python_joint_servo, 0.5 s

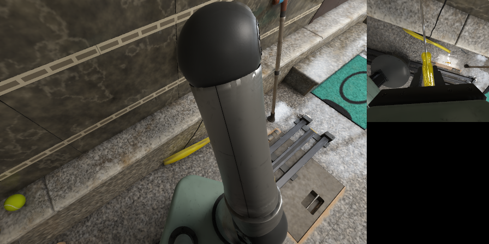R joints -60 32 -59 111 -146 -56 91, 487 111 687, 0 1 -100, 96 -28 0, 25. Torso joints 224. Base. Head 15 60. Camera -3 167 1219, 48 13 -87, 26 -97 0
arm.servo_j([-1.045, 0.558, -1.031, 1.944, -2.551, -0.977, 1.581])
arm.gripper.move(0.025)
torso.move(0.224)
base.move(0.000, 0.000, 0.000)
head.move(0.261, 1.046)

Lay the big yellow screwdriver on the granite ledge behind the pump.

arm.servo_j([-1.047, 0.555, -1.033, 1.946, -2.553, -0.976, 1.581])
arm.gripper.move(0.000)
base.move(-0.066, 0.053, 0.146)
